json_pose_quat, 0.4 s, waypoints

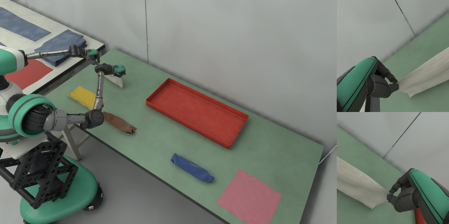R 679 -114 122, 23 -2 -97, 97 -4 23, 0, tips 17 42 122, 16 56 124, 7 45 63, -10 43 56, -22 42 51. L 694 115 121, 22 -3 -97, -97 3 -22, 0, tips 15 -39 125, 16 -52 126, 6 -45 63, -10 -43 56, -22 -41 51. Base. Camera -229 -1110 1274, 55 36 -76, 57 -82 3
{"right": {"position": [0.679, -0.114, 0.122], "rotation": [0.087, 0.716, 0.688, 0.079], "gripper": 0.000, "thumb": [0.017, 0.042, 0.122], "index": [0.016, 0.056, 0.124], "middle": [0.007, 0.045, 0.063], "ring": [-0.010, 0.043, 0.056], "little": [-0.022, 0.042, 0.051]}, "left": {"position": [0.694, 0.115, 0.121], "rotation": [0.070, -0.690, 0.715, -0.088], "gripper": 0.000, "thumb": [0.015, -0.039, 0.125], "index": [0.016, -0.052, 0.126], "middle": [0.006, -0.045, 0.063], "ring": [-0.010, -0.043, 0.056], "little": [-0.022, -0.041, 0.051]}, "base": [0.000, 0.000, 0.000]}

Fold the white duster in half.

{"right": {"position": [0.643, -0.112, 0.091], "rotation": [0.102, 0.715, 0.686, 0.089], "thumb": [0.021, 0.073, 0.105], "index": [0.023, 0.022, 0.104], "middle": [0.007, 0.045, 0.062], "ring": [-0.011, 0.043, 0.056], "little": [-0.021, 0.042, 0.051]}, "left": {"position": [0.657, 0.117, 0.091], "rotation": [0.082, -0.689, 0.713, -0.103], "thumb": [0.021, -0.079, 0.102], "index": [0.025, -0.013, 0.101], "little": [-0.021, -0.041, 0.052]}}
